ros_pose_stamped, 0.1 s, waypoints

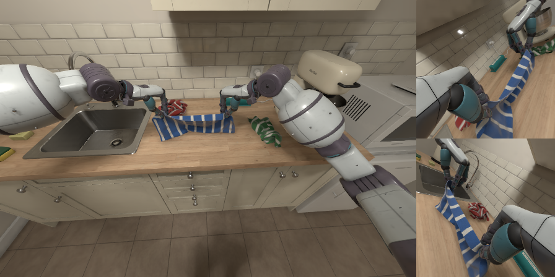R 736 -133 1074, 18 16 -97, 74 63 24, 0, tips 22 43 154, 30 63 155, 5 61 154. L 739 150 1088, 19 -16 -97, -75 62 -24, 0, tips 21 -47 154, 29 -65 155, 6 -65 155. Base. Head -5 45. Camera 196 -7 1448, 70 -6 -71, -9 -100 0
right_pose: {position: {x: 0.7363, y: -0.1327, z: 1.0743}, orientation: {x: 0.418, y: 0.901, z: 0.109, w: 0.049}}
right_gripper: {position: 0.0000}
right_thumb: {thumb_x: 0.0217, thumb_y: 0.0435, thumb_z: 0.1540}
right_index: {index_x: 0.0298, index_y: 0.0629, index_z: 0.1550}
right_middle: {middle_x: 0.0053, middle_y: 0.0609, middle_z: 0.1543}
left_pose: {position: {x: 0.7390, y: 0.1502, z: 1.0883}, orientation: {x: -0.423, y: 0.898, z: -0.112, w: 0.051}}
left_gripper: {position: 0.0000}
left_thumb: {thumb_x: 0.0209, thumb_y: -0.0468, thumb_z: 0.1543}
left_index: {index_x: 0.0295, index_y: -0.0648, index_z: 0.1555}
left_middle: {middle_x: 0.0061, middle_y: -0.0648, middle_z: 0.1549}
base: {forward: 0.0000, left: 0.0000, turn_left: 0.000}
head: {pan: -0.086, tilt: 0.785}

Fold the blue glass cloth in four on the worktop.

right_pose: {position: {x: 0.7253, y: -0.1331, z: 1.0653}, orientation: {x: 0.415, y: 0.903, z: 0.099, w: 0.042}}
right_thumb: {thumb_x: 0.0225, thumb_y: 0.0591, thumb_z: 0.1493}
right_index: {index_x: 0.0291, index_y: 0.0529, index_z: 0.1513}
right_middle: {middle_x: 0.0058, middle_y: 0.0572, middle_z: 0.1525}
left_pose: {position: {x: 0.7275, y: 0.1498, z: 1.0789}, orientation: {x: -0.424, y: 0.899, z: -0.098, w: 0.047}}
left_thumb: {thumb_x: 0.0224, thumb_y: -0.0632, thumb_z: 0.1489}
left_index: {index_x: 0.0289, index_y: -0.0525, index_z: 0.1509}
left_middle: {middle_x: 0.0064, middle_y: -0.0598, middle_z: 0.1529}
base: {forward: 0.0001, left: 0.0000, turn_left: 0.000}
